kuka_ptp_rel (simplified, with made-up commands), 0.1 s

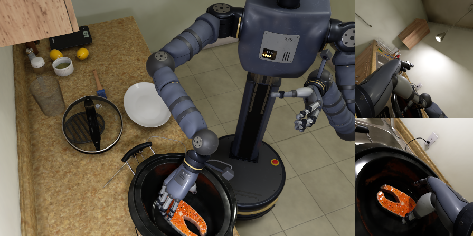R joints 90 30 -97 73 -126 75 -99, 707 -222 161, 2 -1 -100, 86 -51 2, 96, tips 15 -10 124, 21 104 125, 4 105 125, -13 106 122, -28 103 103. L joints 33 17 -35 141 -9 -65 118, 491 19 430, 53 -84 8, -82 -54 -19, 96, tips 15 12 123, 21 -106 124, 4 -106 125, -13 -107 122, -28 -104 102. Torso joints 806. Camera 1141 -123 1082, -63 -16 -76, -24 97 -1

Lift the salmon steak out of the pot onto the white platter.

R: PTP_REL {A1 -1.64, A2 -0.34, A3 -0.65, A4 -0.69, A5 -1.17, A6 -1.52, A7 1.06}
